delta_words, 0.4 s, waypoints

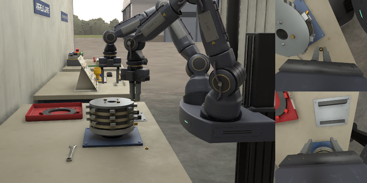R -140 248 1666, 0 100 0, 99 0 10, 62. L -9 265 1312, 1 100 -1, 85 -1 -53, 12. Base. Camera 1289, 0 18 98, 100 0 0

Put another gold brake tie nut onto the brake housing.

R right 0 L left 49 away 82 ccw 37 tipleft 1 close 4 B500500500
